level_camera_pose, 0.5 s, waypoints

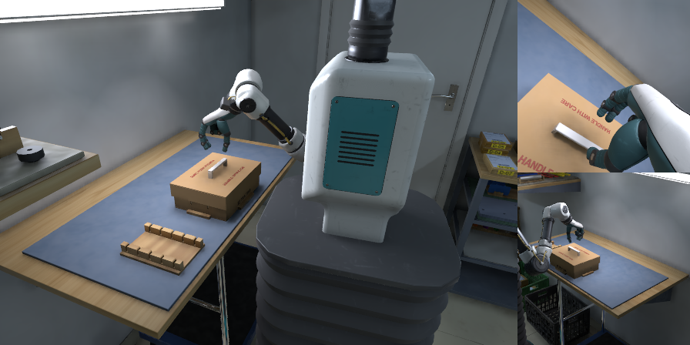R -129 417 971, 0 100 1, -92 -1 40, 45, tips 15 17 124, 24 77 126, 6 77 125, -10 40 66, -22 39 59. Base. Camera 603, 0 46 89, 100 -1 0
R468604493500600501408499540045t500500500i500500500m500500500r500500500l500500500 B500500500

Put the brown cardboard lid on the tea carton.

done
